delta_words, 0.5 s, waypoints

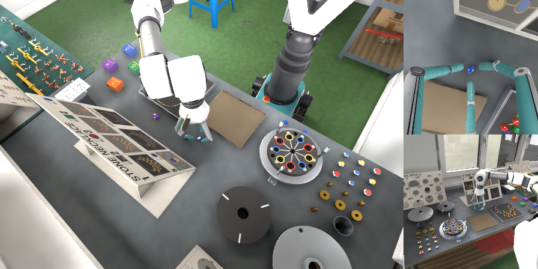R -53 638 328, 0 100 0, -64 0 77, 36, tips 0 -23 200, 21 12 200, -22 13 199. Base. Camera 668, -6 88 46, 100 7 0

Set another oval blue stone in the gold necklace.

R down 17 close 20t500512500i490494500m508495500 B500500500
